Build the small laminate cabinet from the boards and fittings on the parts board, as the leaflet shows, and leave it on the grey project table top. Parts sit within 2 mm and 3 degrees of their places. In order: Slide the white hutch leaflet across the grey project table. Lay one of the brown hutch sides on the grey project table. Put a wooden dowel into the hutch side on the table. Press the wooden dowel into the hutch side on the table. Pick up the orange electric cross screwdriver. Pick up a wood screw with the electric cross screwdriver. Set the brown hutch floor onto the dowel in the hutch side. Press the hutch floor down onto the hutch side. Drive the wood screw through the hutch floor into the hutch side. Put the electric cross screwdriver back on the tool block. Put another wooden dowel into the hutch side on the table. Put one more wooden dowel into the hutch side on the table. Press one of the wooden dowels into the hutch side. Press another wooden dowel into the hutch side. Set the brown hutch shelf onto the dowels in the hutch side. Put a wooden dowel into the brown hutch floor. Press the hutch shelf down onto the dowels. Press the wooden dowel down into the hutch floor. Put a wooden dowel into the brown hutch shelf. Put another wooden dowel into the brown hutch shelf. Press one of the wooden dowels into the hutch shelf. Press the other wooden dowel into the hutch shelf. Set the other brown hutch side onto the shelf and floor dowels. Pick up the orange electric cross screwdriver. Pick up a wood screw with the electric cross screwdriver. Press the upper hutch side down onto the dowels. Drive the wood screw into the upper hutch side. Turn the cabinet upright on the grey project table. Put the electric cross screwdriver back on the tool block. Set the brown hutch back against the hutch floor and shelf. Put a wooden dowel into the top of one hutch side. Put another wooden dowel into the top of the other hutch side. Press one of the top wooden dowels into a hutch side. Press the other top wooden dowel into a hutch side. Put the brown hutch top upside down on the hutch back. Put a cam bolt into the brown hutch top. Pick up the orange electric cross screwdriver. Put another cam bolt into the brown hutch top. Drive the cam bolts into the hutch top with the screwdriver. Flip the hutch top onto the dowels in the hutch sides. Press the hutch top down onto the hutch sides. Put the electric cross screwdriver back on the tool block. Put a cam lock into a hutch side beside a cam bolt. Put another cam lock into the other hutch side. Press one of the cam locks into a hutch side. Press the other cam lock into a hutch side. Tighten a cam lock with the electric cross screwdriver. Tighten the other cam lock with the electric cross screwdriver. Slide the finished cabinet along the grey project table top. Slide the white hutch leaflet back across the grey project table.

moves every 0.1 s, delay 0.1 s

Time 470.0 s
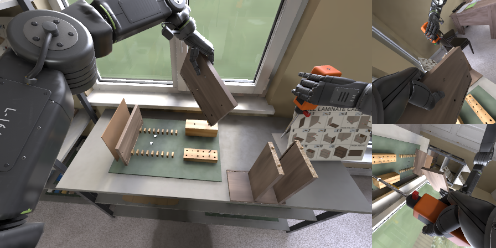C547 R583561338509534594400506507028t513516606i520566609m504548600r490547598l473570593e625535229 L514564369500600500400500509003t524468602i516448606m503456604r489447603l475448593e449526312 E504547

B479433500
B479433500
B479434500
B479435500
